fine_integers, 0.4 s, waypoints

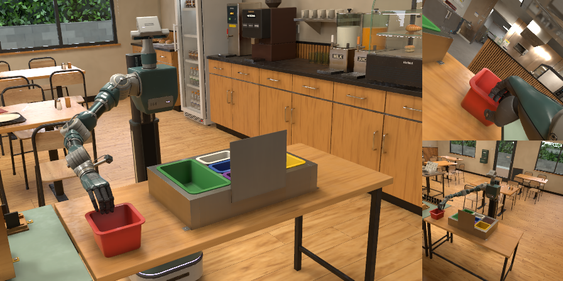R 710 -463 95, 39 5 -92, 91 12 40, 25, tips 15 27 125, 21 66 126, 4 67 125, -13 68 122, -28 69 109. Base. Camera 2056 -808 756, -83 47 -31, 50 86 -4
71044,-46331,9505,18758,21296,4389,2496,1518,2655,12456,2145,6637,12578,400,6664,12529,-1256,6758,12152,-2759,6934,10887,0,0,0

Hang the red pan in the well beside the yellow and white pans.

71736,-46393,9477,18754,21279,4376,809,1523,3545,12457,2145,5580,12582,400,5819,12530,-1256,5929,12154,-2759,6239,10888,2,-7,0
